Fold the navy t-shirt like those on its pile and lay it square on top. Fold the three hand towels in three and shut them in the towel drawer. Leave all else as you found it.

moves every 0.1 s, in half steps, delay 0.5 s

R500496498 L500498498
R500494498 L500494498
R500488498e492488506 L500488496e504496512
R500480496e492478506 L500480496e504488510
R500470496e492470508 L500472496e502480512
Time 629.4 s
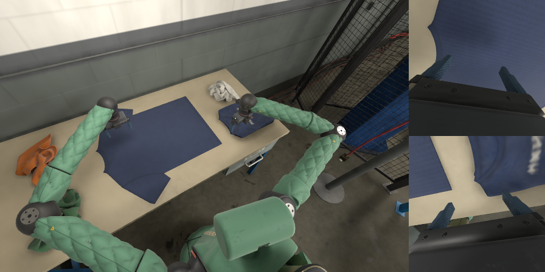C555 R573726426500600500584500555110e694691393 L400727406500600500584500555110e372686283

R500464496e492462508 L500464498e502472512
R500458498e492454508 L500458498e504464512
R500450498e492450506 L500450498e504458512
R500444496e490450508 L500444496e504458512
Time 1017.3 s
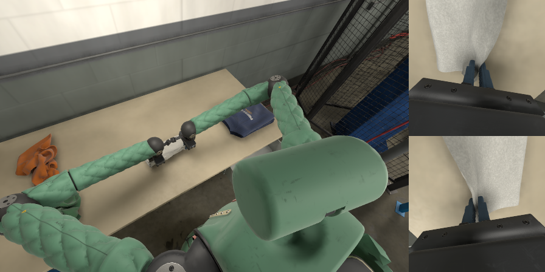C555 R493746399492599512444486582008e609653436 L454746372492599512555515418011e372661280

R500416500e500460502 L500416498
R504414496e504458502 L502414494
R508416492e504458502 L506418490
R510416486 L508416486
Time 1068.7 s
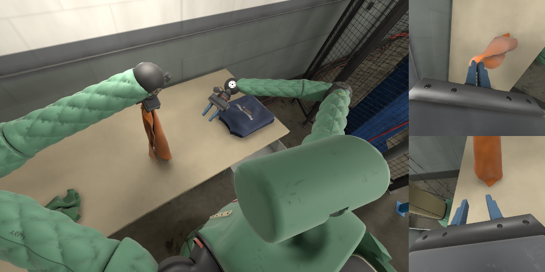C555 R520695414441558444431500572040e673641415 L454637378474589539549547426004e371611280

hold
hold
hold
hold
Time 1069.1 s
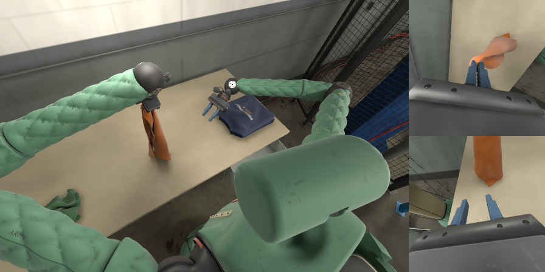C555 R520695414441558444431500572040e673641415 L454637378474589539549547426004e371611280

L500492496502498500500
L500486498502496500500
L500476500502492498500
L500466500504488494500
L498454502504484492500
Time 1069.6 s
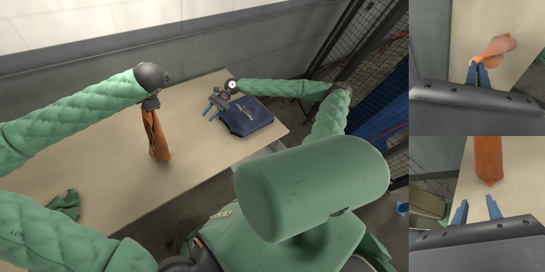C555 R520695414441558444431500572040e673641415 L454637378474589539549547426004e371611280

L498444502506480492500
L498438504508474490500e512464510
L498434506508468486500e514438498
L500444504507466484500e512448498
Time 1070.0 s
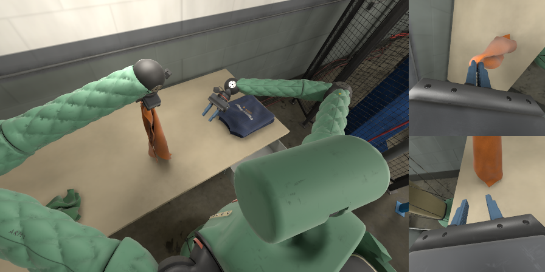C555 R520695414441558444431500572040e673641415 L455634378474589538553546429004e372609281

L500460502509466484500e508476504
L498480500510464486500
L496488502508462486500
L498494502508464486500
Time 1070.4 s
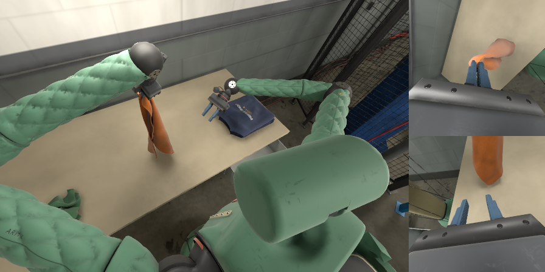C555 R520695414441558444431500572040e673641415 L454624380474589538565545439004e373604282

L500496500508466486500
L500496498510464486500
L500494498510464486500
L500494500508464486500
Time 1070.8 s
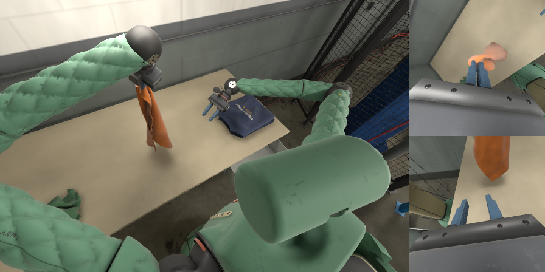C555 R520695413441558444431500572040e673641415 L454616381474590536585539464004e375596281

L498496500508464486500e504502512
L498498500508464486500
L498496498510464486500
L500496498510464486500e504494504
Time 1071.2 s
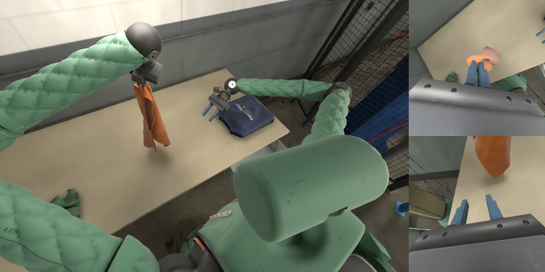C555 R520695414441558444431500572040e673641415 L454615382475590535594532485004e376596282

L500496498508464486500e506470492
L500494498508464486500e506472494
L500494498509464484500
L498496498510464486500
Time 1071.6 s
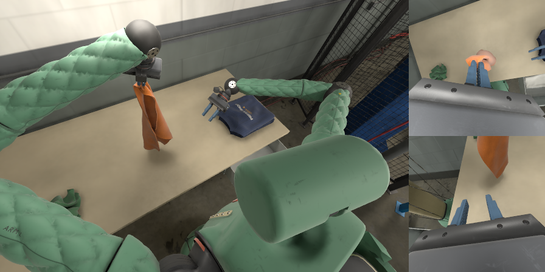C555 R520695414441558444431500572040e673641415 L454615383475591533597521515004e376595283

L498498498508464486500
L500498498508464486500
L500498498508466486500
L500500496508468488500e500504504
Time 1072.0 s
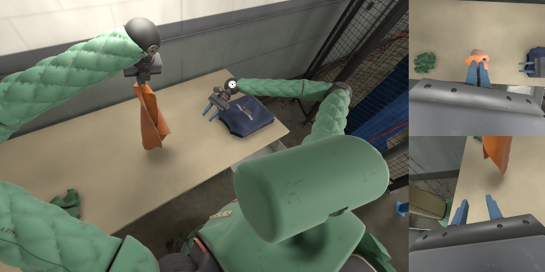C555 R520695414441558444431500572040e673641415 L454615383476592532592511539004e377590281

L500508494508468488500
L500528494508472490500
L500550496506478492500
L498556498504484494500
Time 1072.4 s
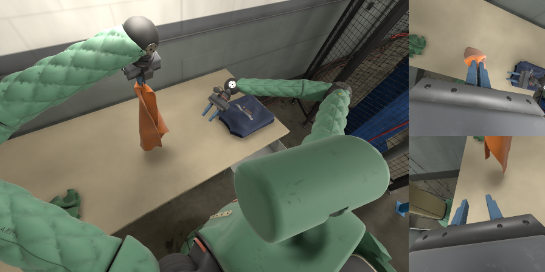C555 R520695414441558444431500572040e673641415 L454615384478592531579498562004e377591282

L500548498504488496500
L500532496502490496500
L500516496502494498500
L502506494
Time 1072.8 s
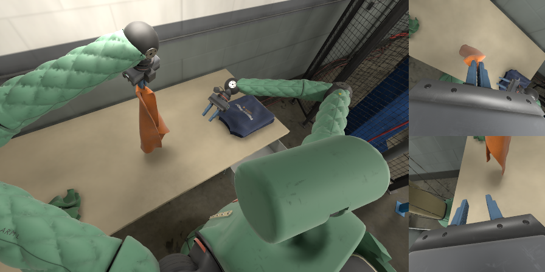C555 R520695413441558444431500572040e673641415 L454619384479593531561488578004e376592281

Le502502506
L500496496
hold
hold
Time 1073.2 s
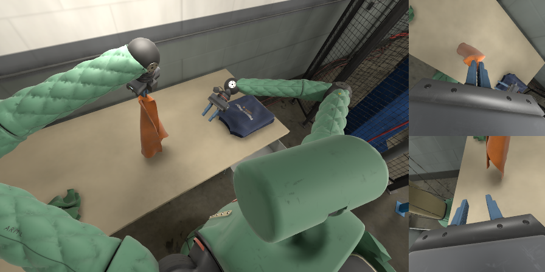C555 R520695414441558444431500572040e673641415 L454628384479593530554485583004e375598282

hold
hold
hold
hold
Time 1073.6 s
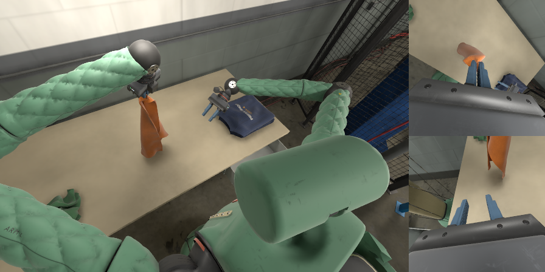C555 R520695413441558444431500572040e673641415 L454629384479593531554485583004e375598281

hold
hold
hold
hold
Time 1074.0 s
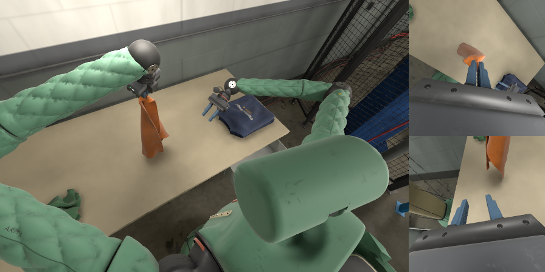C555 R520695414441558444431500572040e673641415 L454630384479593531554485583004e375598281

hold
hold
hold
hold
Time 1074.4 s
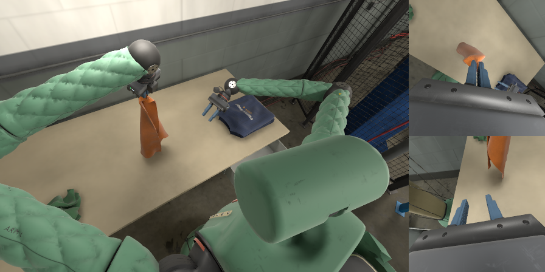C555 R520695414441558444431500572040e673641415 L454629384479593531554485583004e375598281

hold
hold
hold
hold
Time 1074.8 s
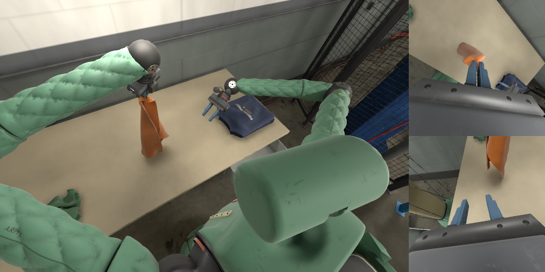C555 R520695414441558444431500572040e673641415 L454630384479593531554485583004e375598281

hold
hold
hold
hold
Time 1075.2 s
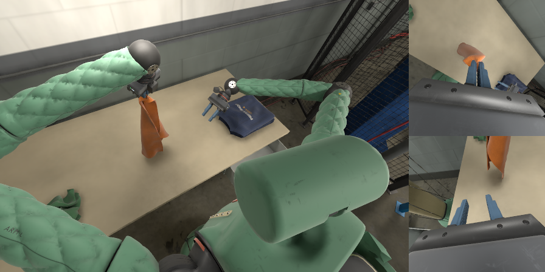C555 R520695414441558444431500572040e673641415 L454629384479593531554485583004e375598281

hold
hold
hold
hold
hold
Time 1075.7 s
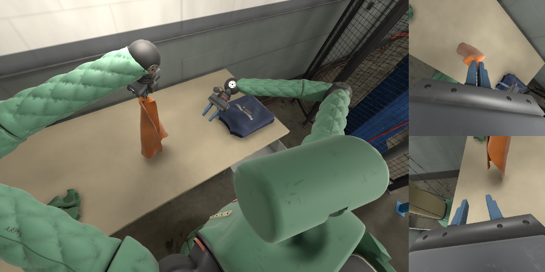C555 R520695414441558444431500572040e673641415 L454629384479593531554485583004e375598281

L500496496500500500500
L500494496500502502500
L500492498500506504500
L498490500500508504500
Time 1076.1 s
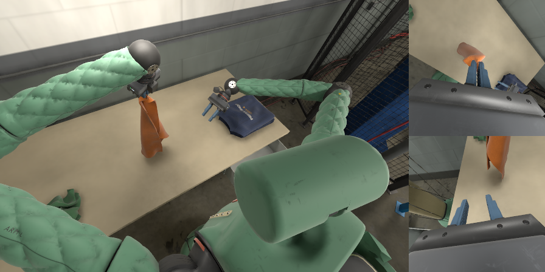C555 R520695414441558444431500572040e673641415 L454629384479593531554485583004e375598281

L498488500498512506500
L498486500498516508500
L498482502496520510500
L498480502496524512500
L498478504496528514500
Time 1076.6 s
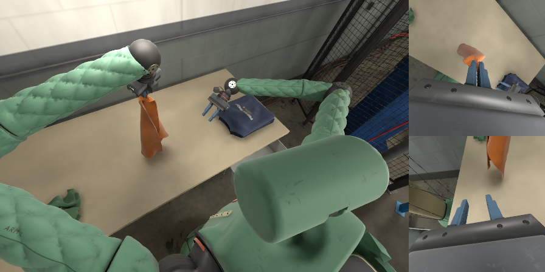C555 R520695414441558444431500572040e673641415 L454629384478593531557486581004e375597281

L498476504496532514500
L496474506497534516500e506490508
L496476506497534516500e506488506
L496478506495534516500
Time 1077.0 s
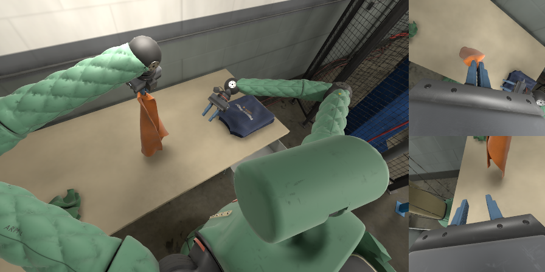C555 R520695414441558444431500572040e673641415 L453626385477592532567492573004e376596282

L496480506495536518500
L496482508495536518500
L496486508497534516500
L496488508497534516500
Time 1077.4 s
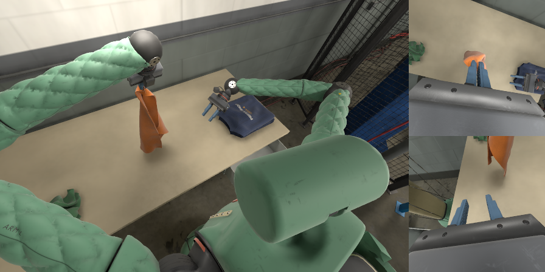C555 R520695414441558444431500572040e673641415 L453622387474590535583502556004e377593282

L496490508495536518500
L496492508495534518500e506496510
L496494508493532520500
L496494510493532522500
